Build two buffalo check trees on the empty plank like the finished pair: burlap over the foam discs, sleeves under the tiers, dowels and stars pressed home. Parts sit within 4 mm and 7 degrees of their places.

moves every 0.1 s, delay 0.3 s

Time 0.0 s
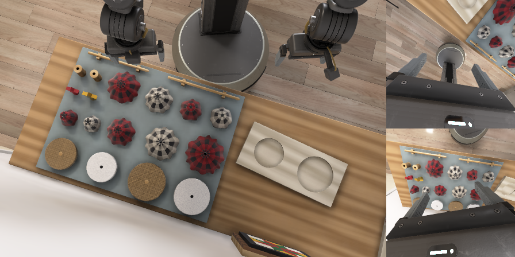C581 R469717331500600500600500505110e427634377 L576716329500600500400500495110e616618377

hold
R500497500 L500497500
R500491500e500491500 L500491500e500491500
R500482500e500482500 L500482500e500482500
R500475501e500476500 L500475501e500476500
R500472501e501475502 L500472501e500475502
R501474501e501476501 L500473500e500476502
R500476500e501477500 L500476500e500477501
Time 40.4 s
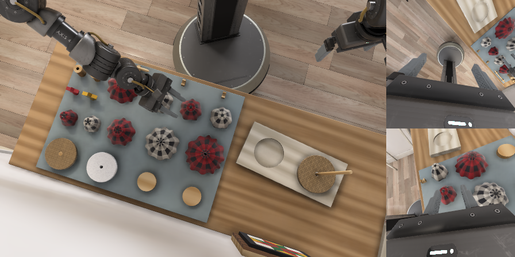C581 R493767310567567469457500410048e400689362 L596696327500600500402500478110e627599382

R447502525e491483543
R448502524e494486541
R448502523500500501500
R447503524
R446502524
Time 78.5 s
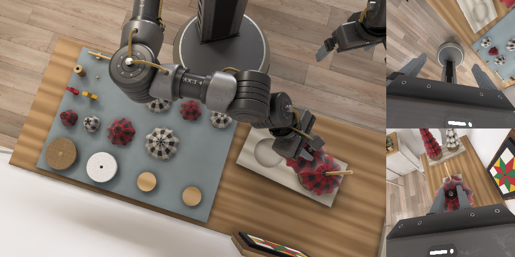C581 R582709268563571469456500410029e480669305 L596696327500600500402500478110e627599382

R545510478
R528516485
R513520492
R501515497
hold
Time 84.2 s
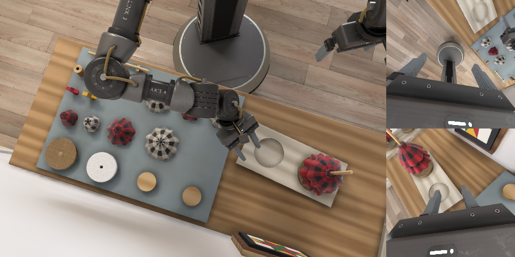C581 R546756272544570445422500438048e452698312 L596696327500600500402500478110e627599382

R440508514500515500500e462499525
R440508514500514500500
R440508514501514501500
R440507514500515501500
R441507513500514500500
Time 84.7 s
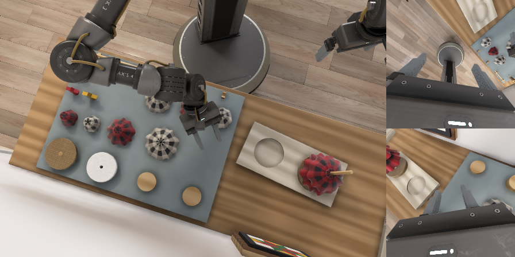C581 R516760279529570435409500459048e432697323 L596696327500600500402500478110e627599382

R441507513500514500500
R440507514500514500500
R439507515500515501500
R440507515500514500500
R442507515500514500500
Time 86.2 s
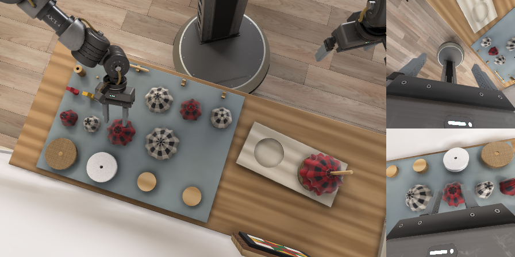C581 R443769297488571431402500518048e397687370 L596696327500600500402500478110e627599382

R499507495
R498515489500500501500
R497523487
R498524489
R498522493499500500500
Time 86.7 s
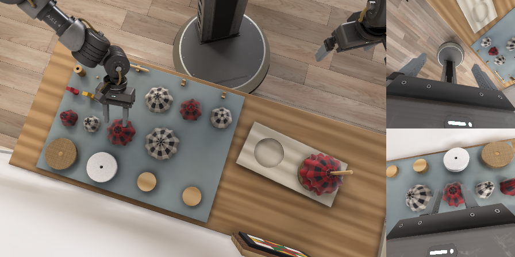C581 R443770296488571431402501518048e397687370 L596696327500600500402500478110e627599382

R499516497
R500509500
hold
hold
hold
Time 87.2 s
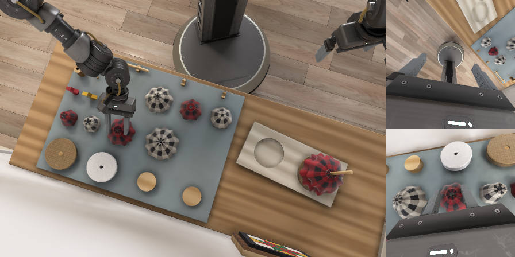C581 R442781291487571430402500518048e399693365 L596696327500600500402500478110e627599382

hold
R500500501500500500476
hold
hold
hold
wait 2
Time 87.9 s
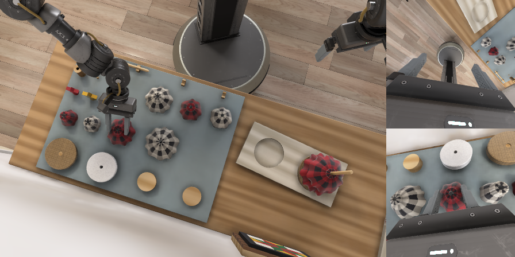C581 R442781292487570430402500518048e399694365 L596696327500600500402500478110e627599382

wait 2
R501485499500500500490
R505471498500499500500
R520463495499495500500
R536465492497490500500
R549468488496487501500e508500481
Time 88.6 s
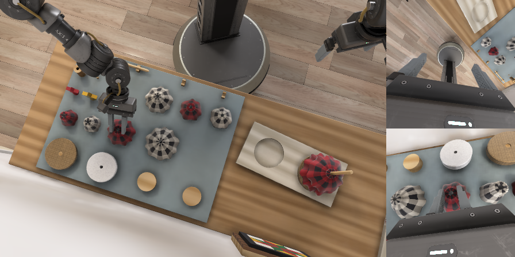C581 R443780291487570430402500518030e399693365 L596696327500600500402500478110e627599382

R555472486495486501500
R558473485495485500500
R557475487496485499500
R557474487497485499500
R557474488498485499500
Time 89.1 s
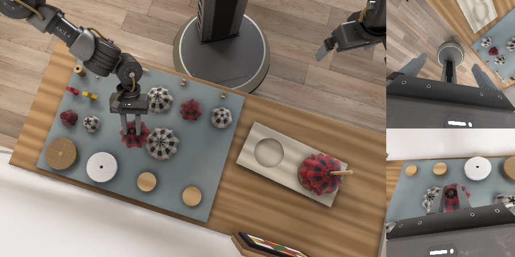C581 R460763287498566425400499502029e401691360 L596696327500600500402500478110e627599382

R557474488499485500500
R557475488500484500500
R557476488501484500500e531487462
R557475489502483501500e533484463
R557474490503483502500e536483464
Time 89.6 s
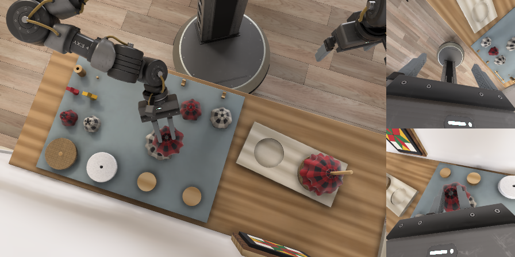C581 R489750280519563424403500475029e411692343 L596696327500600500402500478110e627599382

R556475490504483502500e535485468
R557475489504484501500e538484471
R556476490503484502500e539483473
R556475490503484502500e541483474
R556475490502485501500e541484477
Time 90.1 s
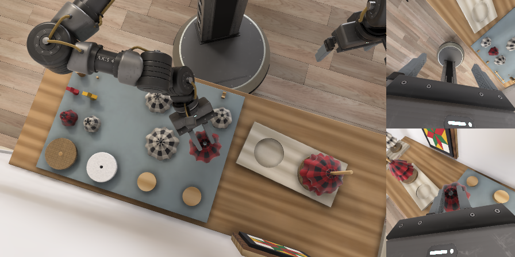C581 R518737275538566435414499449029e428685325 L596696327500600500402500478110e627599382

R556475490502486501500
R555474490501486501500
R555475489500486500500
R554474489500487500500
R554475489500488500500
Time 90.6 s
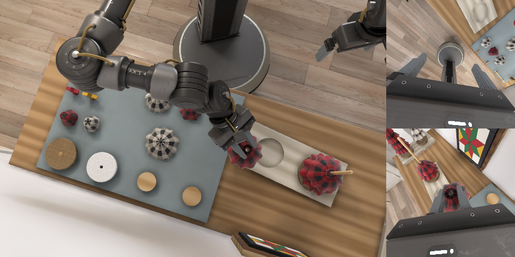C581 R546725269552570451431500428029e449676312 L596696327500600500402500478110e627598382

R555475490499488500500
R557478489499490499500
R557483488500492499500
R557491487500495500500
R558497487499497500500
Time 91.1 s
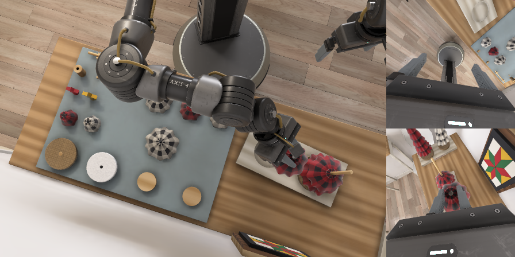C581 R574712264561571464449500414029e473669306 L596696327500600500402500478110e627599381

R557503487499499500500
R551509488
R534516492
R516522495
R502516497
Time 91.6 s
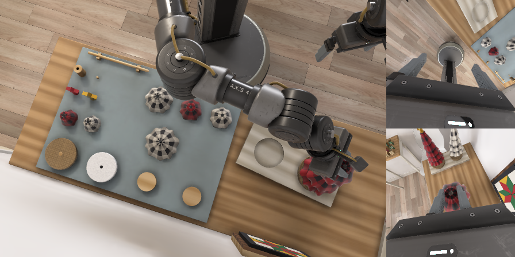C581 R603708257564571470458500409029e503665307 L596696327500600500402500478110e627599381

R498507499
hold
hold
hold
hold
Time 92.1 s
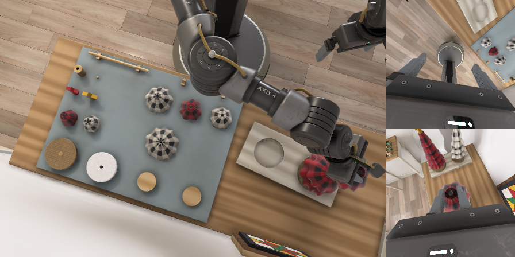C581 R612715255564571470457500410029e515669309 L596696327500600500402500478110e627599382

hold
R498501499500499501500
R498502500499498503500
R500504501
R501506501
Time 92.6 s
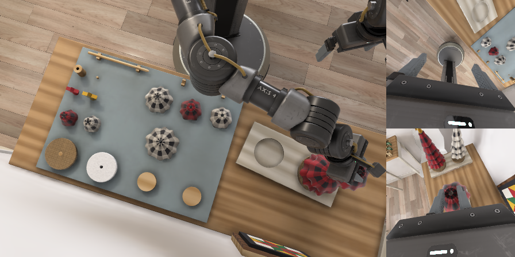C581 R612715255564571470457500410029e515669309 L596696327500600500402500478110e627599381

R500507500
R499506500
hold
R500501500
hold
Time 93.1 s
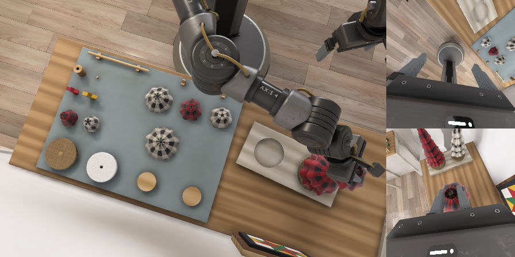C581 R612718255562572470459498409029e516669309 L596696327500600500402500478110e627599381

hold
hold
R499515500
R499531500
R499546500
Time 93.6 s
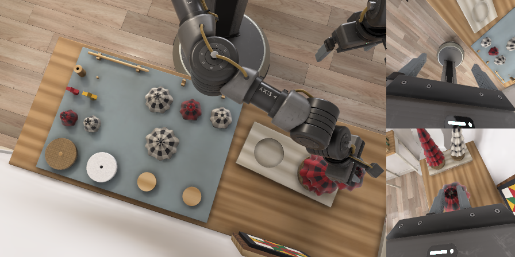C581 R612718255563572470459498409029e516670309 L596696327500600500402500478110e627599381

R500549500
R500548500
R500543500
R500532501
R499522501
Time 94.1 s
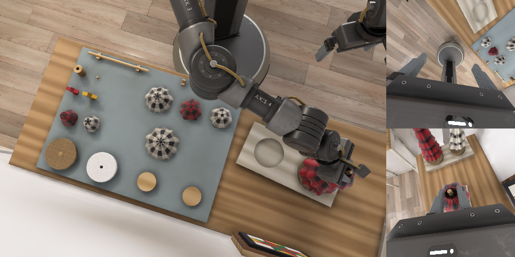C581 R612734255563572470459498409029e515680308 L596696327500600500402500478110e627599382

R499510500
hold
R500501500
R500501500500500501500
hold
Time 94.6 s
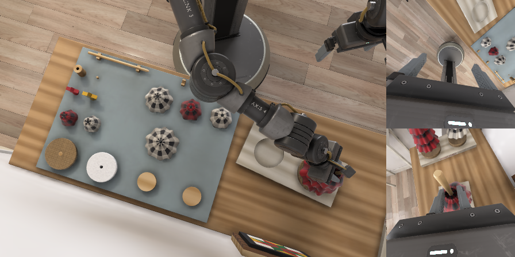C581 R612748255563572470459498409029e516689309 L596696327500600500402500478110e627599381

R500501500500500501519
hold
hold
hold
hold
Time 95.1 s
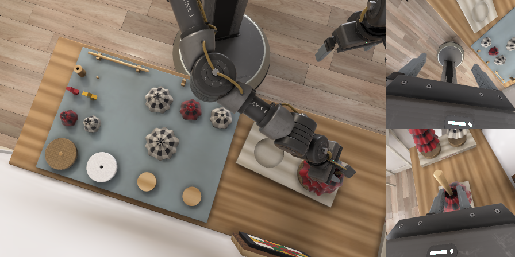C581 R612748255563572470459498409032e516689309 L596696327500600500402500478110e627599381

hold
R488492506
R476485511
R462483516500497499500
R455487521501494499500
R449498525501490500500
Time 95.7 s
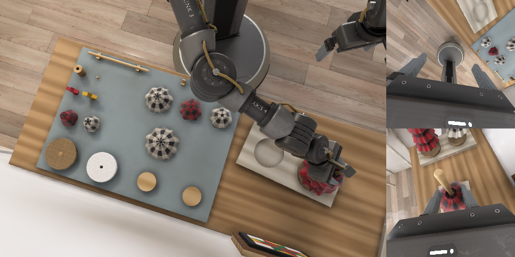C581 R611748256562573470459498409048e514688308 L596696327500600500402500478110e627599381

R448508527501486500500
R447515528500484500500
R447515527500483499500
R446515528501483499500e444504509
R446516528501483500500
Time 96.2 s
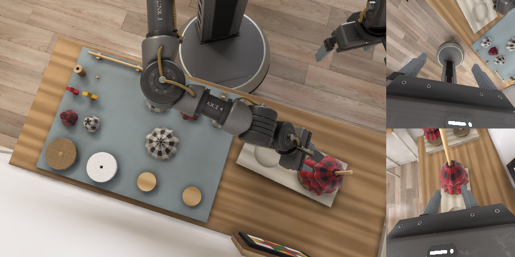C581 R589745266566572478470498405048e485687304 L596696327500600500402500478110e627599381

R445515529501483500500
R446516528501483500500
R445515528501483499500
R445516528501483499500
R445516528501483500500
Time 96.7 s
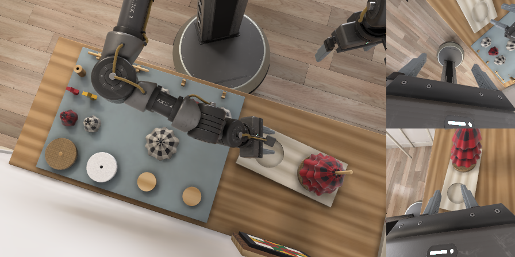C581 R562752280569572497498498400048e458690309 L596696327500600500402500478110e627599381

R445516528501483500500
R445515528501483500500
R444515529501483500500
R444515528500484500500
R446515527501484500500
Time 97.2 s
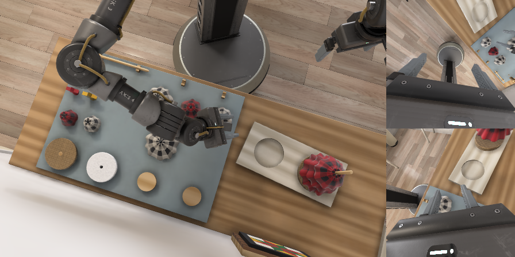C581 R535760294568571518526499403048e439690318 L596696327500600500402500478110e627599381

R451514524501485500500
R459511520501487500500
R475506512
R491502505500497500500
hold
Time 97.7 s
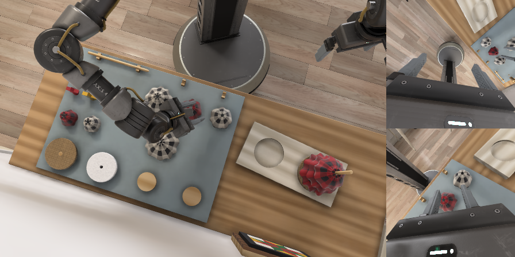C581 R508767307561571536551500414048e427689326 L596696327500600500402500478110e627599381

hold
hold
hold
R504508503
R509516506e506505495
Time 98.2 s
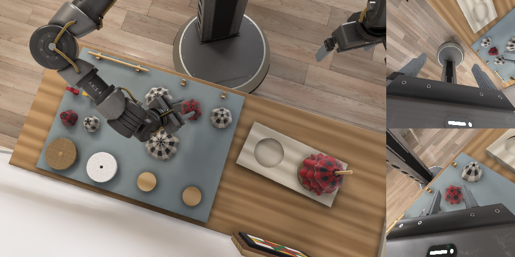C581 R501769311558571540557500418048e425688328 L596696327500600500402500478110e627599382

R510523508e507510495
R509523506
R505522504
R503517502
R500510501
